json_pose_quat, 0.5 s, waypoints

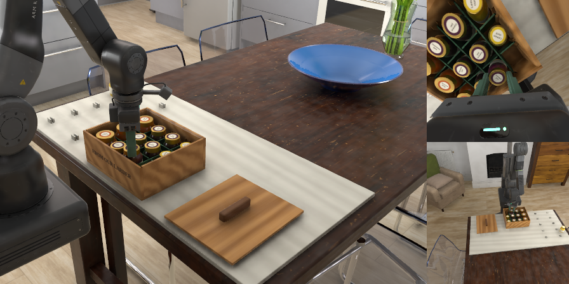R 345 -29 108, 0 0 -100, -55 -84 0, 38. Base. Camera -188 -888 697, 59 63 -50, 74 -67 2
{"arm": {"position": [0.345, -0.029, 0.108], "rotation": [0.001, -0.959, 0.285, 0.002], "gripper": 0.038}, "base": [0.000, 0.000, 0.000]}

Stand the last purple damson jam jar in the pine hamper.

{"arm": {"position": [0.344, -0.028, 0.092], "rotation": [0.002, -0.959, 0.285, -0.002], "gripper": 0.053}}
